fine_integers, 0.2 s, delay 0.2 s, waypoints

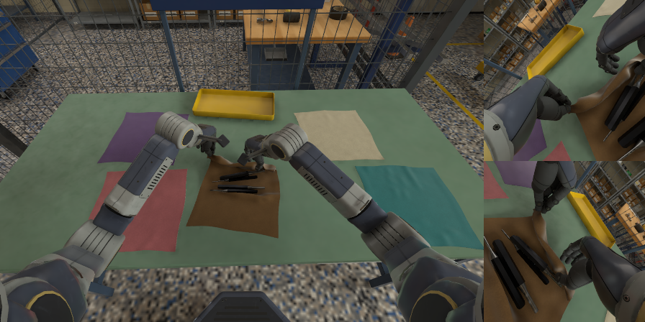R 543 -41 883, 1 0 -100, 89 45 1, 27, tips 15 26 124, 21 68 125, 4 68 125, -13 69 122, -28 71 109. L 571 104 907, 2 -1 -100, -97 26 -2, 0, tips 14 -41 125, 21 -51 126, 3 -49 125, -13 -47 122, -28 -49 110. Base. Head 0 52. Camera 109 0 1453, 61 0 -79, 0 -100 0
54299,-4146,88333,16411,26673,127,2747,1464,2553,12415,2056,6767,12525,393,6833,12529,-1259,6948,12195,-2800,7102,10903,57105,10408,90719,-19060,24821,-245,0,1424,-4083,12461,2062,-5141,12595,346,-4902,12466,-1254,-4720,12163,-2765,-4940,10951,0,0,0,-11,9093

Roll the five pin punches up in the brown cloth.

54282,-4135,88298,16483,26634,133,1770,1464,3053,12415,2056,6267,12525,393,6333,12529,-1259,6348,12195,-2800,6602,10903,57123,10325,90706,-19081,24799,-223,99,1900,-7292,10835,1921,-3199,11686,490,-4249,12085,-1254,-4713,12164,-2756,-4937,10951,8,6,0,-11,9098
